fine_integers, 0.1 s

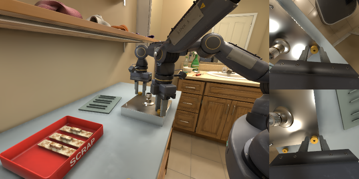R 608 73 60, 0 0 -100, 98 22 0, 34. L 411 181 61, 0 0 -100, -86 51 0, 35. Base. Camera 185 593 301, 63 -71 -31, -74 -68 3
60838,7332,6032,-19632,-24515,14,3443,41107,18056,6117,-15516,27292,-12,3463,0,0,0

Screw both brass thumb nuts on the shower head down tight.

60867,7294,6049,-12617,-28757,33,3443,41118,18004,6140,-22059,22354,1,3463,0,4,0
